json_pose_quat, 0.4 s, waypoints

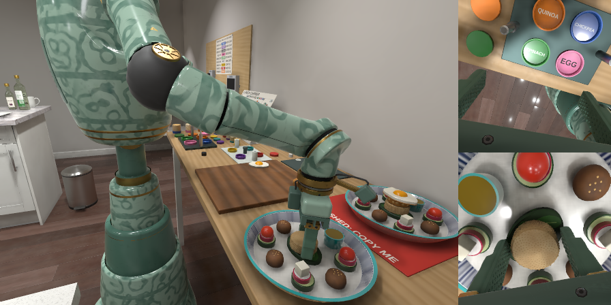R 287 -584 37, 0 1 -100, -63 -78 -1, 60. L 307 353 192, 0 0 -100, 0 -100 0, 110. Base. Camera -33 -863 357, 42 85 -32, 90 -44 2
{"right": {"position": [0.287, -0.584, 0.037], "rotation": [0.004, -0.942, 0.335, 0.004], "gripper": 0.060}, "left": {"position": [0.307, 0.353, 0.192], "rotation": [0.000, 1.000, 0.000, 0.001], "gripper": 0.110}, "base": [0.000, 0.000, 0.000]}

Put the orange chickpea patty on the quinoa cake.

{"right": {"position": [0.292, -0.579, 0.074], "rotation": [0.004, -0.942, 0.335, 0.000]}}
